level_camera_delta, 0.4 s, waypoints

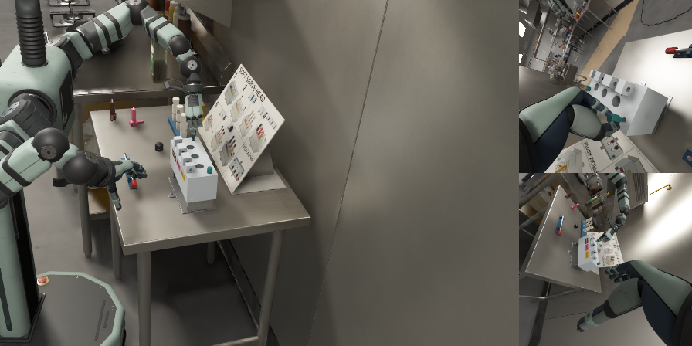R -229 821 1101, 32 93 18, 25 -27 93, 81, tips 13 -10 103, 18 89 104, 3 90 105, -11 90 102. L -113 930 1589, 17 98 2, -9 -1 100, 5, tips 13 -26 104, 13 -48 105, 6 -38 53, -8 -36 47. Base. Camera 1954, 6 56 83, 99 -10 0

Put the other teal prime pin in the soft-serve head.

R500500500t500500500i500500500r500500500 L500516500500500500495t502484494i503516493m500501501r500500500
